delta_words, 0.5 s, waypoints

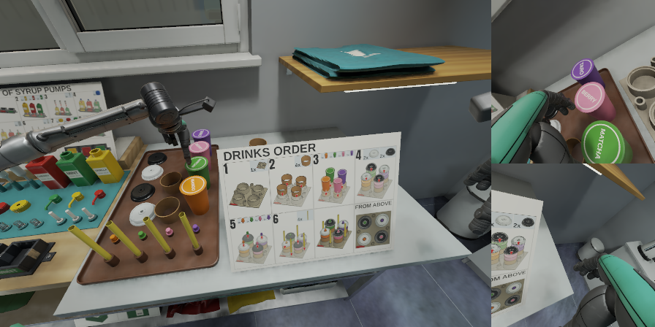R 370 248 182, 0 100 0, 68 0 74, 96, tips 15 -12 123, 21 106 124, 4 106 125, -13 107 122, -28 104 102. L -201 324 459, 0 100 1, 33 1 -94, 88, tips 15 5 124, 24 -99 125, 6 -98 125, -10 -40 66, -21 -39 59. Base. Camera 483, -3 64 77, 100 4 0

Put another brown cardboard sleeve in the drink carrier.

R right 0 L left 75 down 69 near 13 ccw 12t500500500i500500500m500500500r500500500l500500499 B500500500
